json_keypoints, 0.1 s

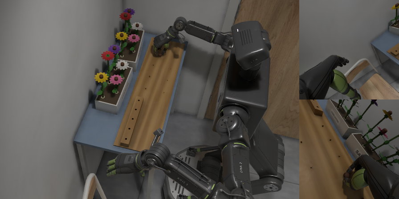R 446 -442 794, 0 -3 -100, 86 50 -1, 6, tips 15 31 124, 16 60 126, 7 44 69, -10 40 61, -21 40 55. L 381 447 1072, 0 0 -100, -100 0 0, 96, tips 15 12 123, 21 -106 124, 4 -106 125, -13 -107 122, -28 -104 102. Base. Camera 221 992 2254, 11 -60 -80, -97 -25 5
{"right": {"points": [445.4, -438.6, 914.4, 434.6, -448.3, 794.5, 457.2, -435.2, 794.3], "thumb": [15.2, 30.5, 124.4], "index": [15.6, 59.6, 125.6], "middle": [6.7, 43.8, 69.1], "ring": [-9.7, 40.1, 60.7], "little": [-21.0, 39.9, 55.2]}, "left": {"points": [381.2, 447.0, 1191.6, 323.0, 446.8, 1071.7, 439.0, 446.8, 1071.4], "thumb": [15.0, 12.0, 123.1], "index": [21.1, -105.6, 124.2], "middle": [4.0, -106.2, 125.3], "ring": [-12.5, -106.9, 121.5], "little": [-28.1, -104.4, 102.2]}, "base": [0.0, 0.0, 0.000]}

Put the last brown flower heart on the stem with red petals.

{"right": {"points": [452.3, -430.1, 954.7, 444.2, -438.4, 834.8, 461.5, -428.4, 834.6], "thumb": [16.0, 38.6, 122.5], "index": [16.6, 51.5, 123.6], "middle": [6.7, 43.8, 66.9], "ring": [-9.7, 40.1, 58.5], "little": [-20.9, 39.9, 53.6]}, "left": {"points": [381.0, 447.1, 1191.6, 322.8, 446.9, 1071.7, 438.8, 446.9, 1071.5]}, "base": [-0.1, 0.0, 0.000]}
